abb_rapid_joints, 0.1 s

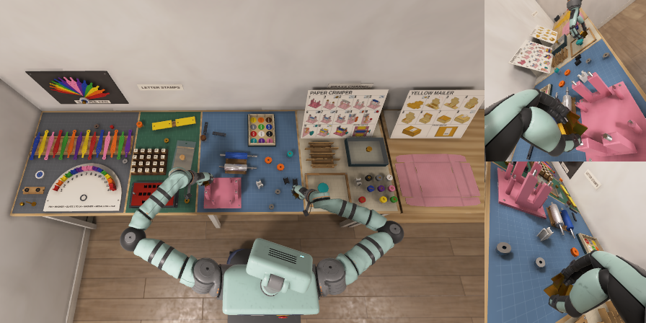R joints 64 78 -63 129 75 -59 55, 447 -179 108, 0 0 -100, 80 60 0, 18, tips 13 23 104, 19 54 106, 5 54 105. L joints 71 88 -61 106 133 -62 -17, 489 270 180, -1 -1 -100, -46 89 -1, 18, tips 13 -23 104, 20 -54 105, 5 -53 105. Torso joints 219. Base. Camera 111 99 1420, 37 0 -93, 0 -100 0
T_ROB_R: MoveAbsJ [64.4,78.0,-63.1,129.4,75.3,-59.0,54.7], vmax, fine, tool0;
T_ROB_R: g_MoveTo 18.0;
T_ROB_R: Set_thumb [13.1,23.0,104.0];
T_ROB_R: Set_index [19.4,53.6,105.6];
T_ROB_R: Set_middle [4.9,53.5,104.9];
T_ROB_L: MoveAbsJ [71.0,87.6,-61.0,106.4,132.9,-61.8,-17.0], vmax, fine, tool0;
T_ROB_L: g_MoveTo 18.1;
T_ROB_L: Set_thumb [12.7,-22.8,103.9];
T_ROB_L: Set_index [19.6,-53.6,104.9];
T_ROB_L: Set_middle [5.3,-53.5,105.4];
Set_torso [219.2];
Set_base [0.0,0.0,0.0];

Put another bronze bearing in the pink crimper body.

T_ROB_R: MoveAbsJ [70.9,70.4,-64.3,125.6,82.6,-61.6,47.8], vmax, fine, tool0;
T_ROB_R: g_MoveTo 3.4;
T_ROB_R: Set_thumb [14.9,41.7,98.0];
T_ROB_R: Set_index [18.1,43.5,101.8];
T_ROB_R: Set_middle [4.5,43.9,101.0];
T_ROB_L: MoveAbsJ [69.8,84.9,-59.8,102.4,139.0,-67.5,-26.4], vmax, fine, tool0;
T_ROB_L: g_MoveTo 3.5;
T_ROB_L: Set_thumb [14.1,-41.4,97.3];
T_ROB_L: Set_index [18.3,-43.8,101.8];
T_ROB_L: Set_middle [4.5,-44.2,101.1];
